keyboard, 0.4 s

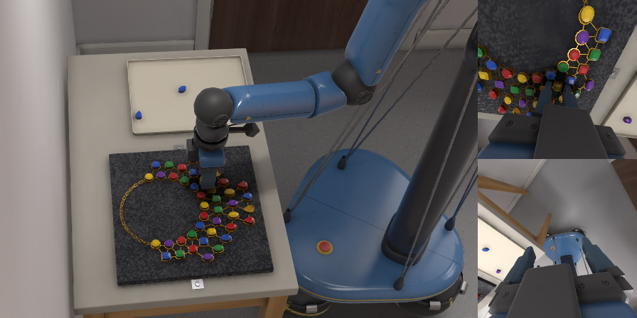R 81 1247 1545, 0 100 0, 44 0 90, 94. L 52 1356 1010, 0 100 0, -15 0 99, 24. Base. Camera 1387, 7 79 62, 100 -9 0

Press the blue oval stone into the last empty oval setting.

L> r1 x5
